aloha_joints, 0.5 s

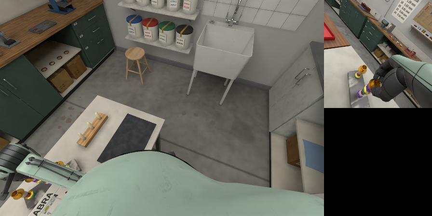R joints -53 19 108 9 -92 -12, 385 495 202, -1 0 -100, 37 93 0, 21, tips 19 35 148, 31 75 150, 8 76 150, -14 50 69. Torso joints 766. Base. Camera 97 -22 878, 53 -18 -83, -32 -95 0
[-0.926, 0.340, 1.887, 0.165, -1.597, -0.204, 0.18, 0.019, 0.035, 0.148, 0.031, 0.075, 0.150, 0.008, 0.076, 0.150, -0.014, 0.050, 0.069, 0.766, 0.000, 0.000, 0.000]

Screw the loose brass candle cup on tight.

[-1.131, 0.355, 1.865, -0.410, -1.696, 0.560, 0.05, 0.020, 0.043, 0.146, 0.030, 0.069, 0.148, 0.008, 0.071, 0.148, -0.014, 0.050, 0.068, 0.766, 0.000, 0.000, 0.000]
